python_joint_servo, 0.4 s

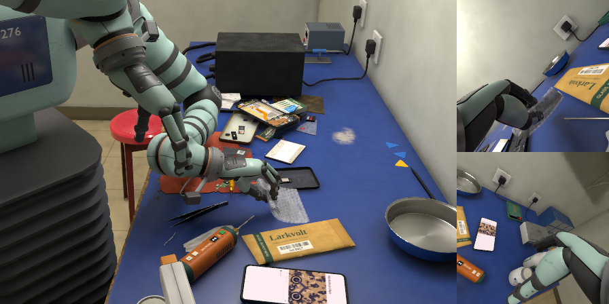R joints 133 29 -97 104 -123 86 -99, 460 81 251, 0 0 -100, 100 0 0, 81, tips 13 -10 103, 18 89 104, 3 90 105. L joints 18 41 -37 124 23 -144 144, 434 332 35, 31 43 -85, -49 -69 -53, 1, tips 14 -35 103, 19 -49 105, 3 -48 104. Torso joints 193. Camera 897 -211 555, -62 59 -51, 69 73 0
right.servo_j([2.322, 0.503, -1.691, 1.808, -2.148, 1.494, -1.730])
right.gripper.move(0.081)
right.move_thumb(0.013, -0.010, 0.103)
right.move_index(0.018, 0.089, 0.104)
right.move_middle(0.003, 0.090, 0.105)
left.servo_j([0.318, 0.716, -0.645, 2.169, 0.400, -2.520, 2.519])
left.gripper.move(0.001)
left.move_thumb(0.014, -0.035, 0.103)
left.move_index(0.019, -0.049, 0.105)
left.move_middle(0.003, -0.048, 0.104)
torso.move(0.193)

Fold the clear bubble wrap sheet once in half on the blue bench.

right.servo_j([2.323, 0.503, -1.691, 1.807, -2.148, 1.495, -1.731])
left.servo_j([0.278, 0.655, -0.585, 2.181, 0.407, -2.478, 2.441])
left.gripper.move(0.016)
left.move_thumb(0.013, -0.025, 0.105)
left.move_index(0.018, -0.054, 0.106)
left.move_middle(0.003, -0.054, 0.105)
